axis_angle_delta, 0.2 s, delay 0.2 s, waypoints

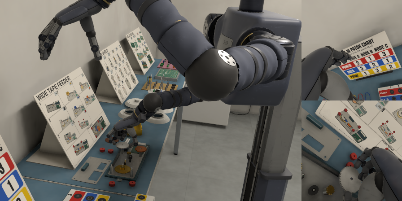R 412 -172 39, 0 0 -100, 96 -28 0, 33, tips 15 13 109, 15 80 111, 6 43 74, -10 40 66, -22 39 59. L 560 254 503, 0 0 -100, -100 0 0, 96, tips 15 12 123, 21 -106 124, 4 -106 125, -13 -107 122, -28 -104 102. Base. Camera 475 1068 699, -12 -93 -35, -99 10 7

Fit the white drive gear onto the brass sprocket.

right position: 0.0 0.0 0.0; rotation: -0.06 -0.06 -1.00 0.5; gripper: 2.6; thumb: 0.1 0.5 -0.3; index: 0.1 -0.4 -0.3; middle: 0.0 0.0 -0.1; ring: 0.0 0.0 0.0; little: 0.1 0.0 -0.1
left position: 0.0 0.0 0.0
base: 0.0 0.0 0.0
